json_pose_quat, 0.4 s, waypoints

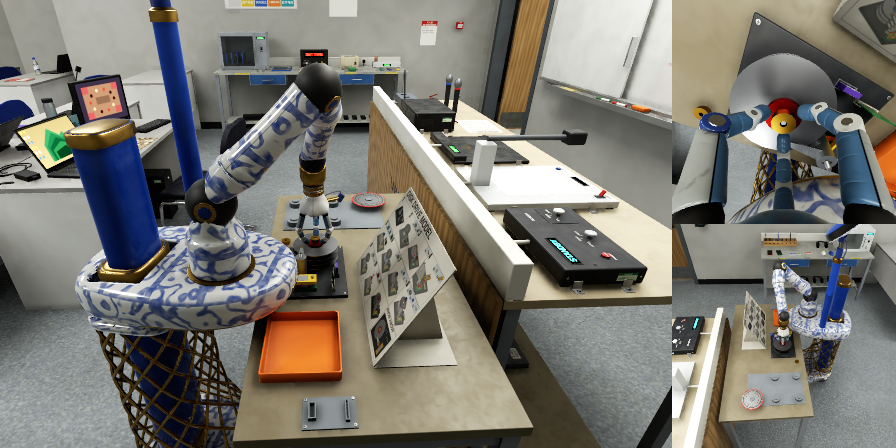R 230 293 897, 1 1 -100, 13 -99 0, 37, tips 0 -26 146, 23 13 147, -23 13 147. Base. Camera 452 -749 1512, -13 87 -47, 99 15 0
{"arm": {"position": [0.230, 0.293, 0.897], "rotation": [0.002, -0.998, -0.063, -0.004], "gripper": 0.037, "thumb": [0.000, -0.026, 0.146], "index": [0.023, 0.013, 0.147], "middle": [-0.023, 0.013, 0.147]}, "base": [0.000, 0.000, 0.000]}

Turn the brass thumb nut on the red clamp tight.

{"arm": {"position": [0.229, 0.293, 0.896], "rotation": [0.002, -0.999, -0.050, -0.004], "gripper": 0.027, "thumb": [0.000, -0.022, 0.147], "index": [0.018, 0.010, 0.147], "middle": [-0.018, 0.010, 0.147]}}
